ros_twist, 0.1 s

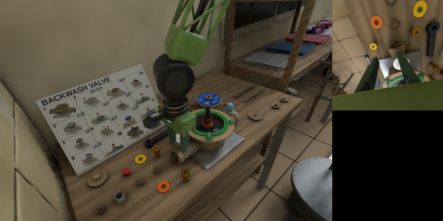R 920 178 116, 1 0 -100, 61 -79 0, 47. Base. Camera 911 567 529, 7 -82 -57, -99 -1 -11

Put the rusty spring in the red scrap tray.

twist: {linear: {x: -0.171, y: -0.192, z: 0.061}, angular: {x: 0.00, y: 0.00, z: 0.00}}
gripper: {position: 0.047}
cmd_vel: {linear: {x: 0.000, y: 0.000}, angular: {z: 0.00}}
